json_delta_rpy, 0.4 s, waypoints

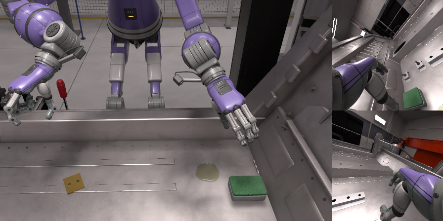R 750 -183 528, 39 0 -92, 68 -67 29, 39, tips 15 10 116, 15 84 116, 6 44 74, -10 40 66. L 759 315 488, 22 38 -90, -93 -21 -31, 88, tips 15 5 124, 21 -98 126, 4 -98 125, -12 -99 122. Camera 1277 127 947, -80 2 -60, 2 100 0

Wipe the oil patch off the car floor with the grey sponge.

{"right": {"position": {"x": 0.6, "y": -0.3, "z": -78.3}, "thumb": {"thumb_x": -0.3, "thumb_y": -0.3, "thumb_z": -0.2}, "index": {"index_x": -0.2, "index_y": -0.5, "index_z": 0.5}, "middle": {"middle_x": -0.1, "middle_y": -0.1, "middle_z": -0.2}, "ring": {"ring_x": 0.0, "ring_y": 0.0, "ring_z": 0.1}}, "left": {"position": {"x": -0.1, "y": -0.4, "z": -79.1}, "rotation": {"roll": 0.0, "pitch": -0.5, "yaw": -0.1}, "thumb": {"thumb_x": 0.1, "thumb_y": 0.2, "thumb_z": 0.0}, "index": {"index_x": 0.0, "index_y": 0.7, "index_z": -0.6}, "middle": {"middle_x": 0.0, "middle_y": 0.8, "middle_z": 0.0}, "ring": {"ring_x": 0.0, "ring_y": 0.1, "ring_z": 0.0}}}
